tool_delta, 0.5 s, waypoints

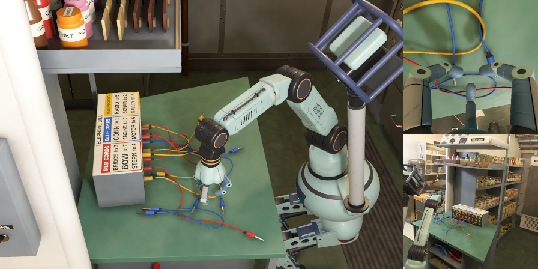R 42 1073 949, 0 100 -4, 68 -3 -74, 30, tips 0 -23 133, 21 12 135, -19 11 133. Base. Camera 1112, 1 65 76, 100 -2 0

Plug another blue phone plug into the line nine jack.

R524530488491494514498i498499498m500500500
